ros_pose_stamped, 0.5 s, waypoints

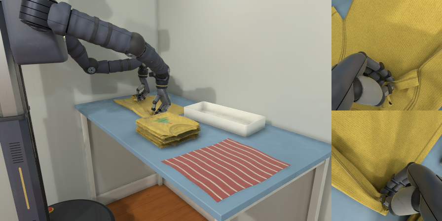R 509 8 30, -65 -16 -74, 72 18 -67, 0, tips 16 45 122, 19 58 126, 4 55 125, -12 50 122, -28 52 109. L 500 332 30, -67 7 -74, -74 7 67, 0, tips 17 -46 121, 23 -58 126, 4 -54 124, -12 -52 122, -28 -54 109. Base. Camera 154 -1197 442, 32 90 -30, 94 -34 -2
right_pose: {position: {x: 0.5094, y: 0.0080, z: 0.0296}, orientation: {x: -0.574, y: -0.737, z: 0.282, w: 0.219}}
right_gripper: {position: 0.0000}
right_thumb: {thumb_x: 0.0159, thumb_y: 0.0447, thumb_z: 0.1224}
right_index: {index_x: 0.0193, index_y: 0.0575, index_z: 0.1258}
right_middle: {middle_x: 0.0040, middle_y: 0.0545, middle_z: 0.1247}
right_ring: {ring_x: -0.0122, ring_y: 0.0501, ring_z: 0.1217}
right_little: {little_x: -0.0278, little_y: 0.0521, little_z: 0.1094}
left_pose: {position: {x: 0.5001, y: 0.3317, z: 0.0298}, orientation: {x: 0.625, y: -0.693, z: -0.269, w: 0.240}}
left_gripper: {position: 0.0000}
left_thumb: {thumb_x: 0.0170, thumb_y: -0.0458, thumb_z: 0.1213}
left_index: {index_x: 0.0230, index_y: -0.0583, index_z: 0.1259}
left_middle: {middle_x: 0.0040, middle_y: -0.0544, middle_z: 0.1240}
left_ring: {ring_x: -0.0122, ring_y: -0.0520, ring_z: 0.1217}
left_little: {little_x: -0.0276, little_y: -0.0540, little_z: 0.1094}
base: {forward: 0.0000, left: 0.0000, turn_left: 0.000}

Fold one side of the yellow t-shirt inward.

right_pose: {position: {x: 0.5258, y: 0.0122, z: 0.0294}, orientation: {x: -0.573, y: -0.737, z: 0.283, w: 0.219}}
right_thumb: {thumb_x: 0.0193, thumb_y: 0.0685, thumb_z: 0.1102}
right_index: {index_x: 0.0195, index_y: 0.0395, index_z: 0.1184}
right_middle: {middle_x: 0.0043, middle_y: 0.0475, middle_z: 0.1215}
right_ring: {ring_x: -0.0122, ring_y: 0.0509, ring_z: 0.1218}
right_little: {little_x: -0.0277, little_y: 0.0520, little_z: 0.1094}
left_pose: {position: {x: 0.5167, y: 0.3357, z: 0.0304}, orientation: {x: 0.624, y: -0.693, z: -0.269, w: 0.240}}
left_gripper: {position: 0.0001}
left_thumb: {thumb_x: 0.0190, thumb_y: -0.0678, thumb_z: 0.1103}
left_index: {index_x: 0.0203, index_y: -0.0400, index_z: 0.1180}
left_middle: {middle_x: 0.0045, middle_y: -0.0489, middle_z: 0.1216}
left_ring: {ring_x: -0.0122, ring_y: -0.0511, ring_z: 0.1216}
left_little: {little_x: -0.0276, little_y: -0.0530, little_z: 0.1094}
